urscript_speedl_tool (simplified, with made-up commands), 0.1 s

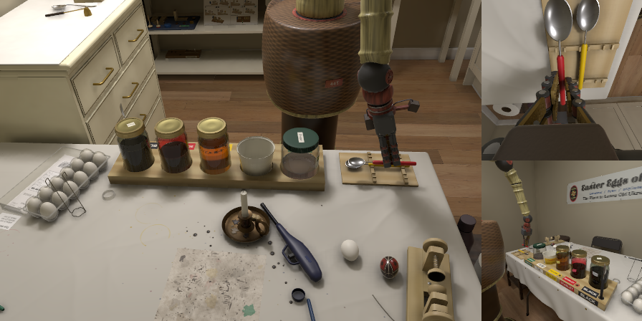R 394 751 908, 30 95 -3, 12 -1 99, 11. Camera 837, -4 63 78, 100 6 0

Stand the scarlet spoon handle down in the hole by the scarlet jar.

speedl(in_tool([0.000, 0.000, 0.000, 0.00, 0.00, 0.00]), a=5)
rq_move(255)
